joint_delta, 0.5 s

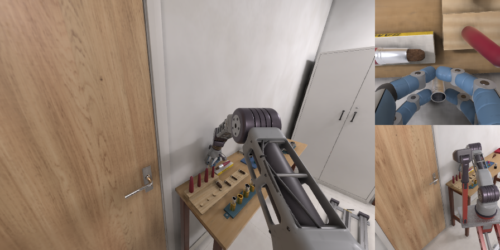R joints 0 56 68 11 45 -134, 1008 36 61, 18 13 -97, -60 80 0, 0, tips 18 -8 144, 18 5 142, -18 17 146, -18 -15 146. Torso joints 463. Base. Camera 280 191 617, 94 1 -34, 1 -100 0

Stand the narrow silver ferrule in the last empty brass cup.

R504382623454477695500t500501500i500498499m500486495r500514494 B500500500
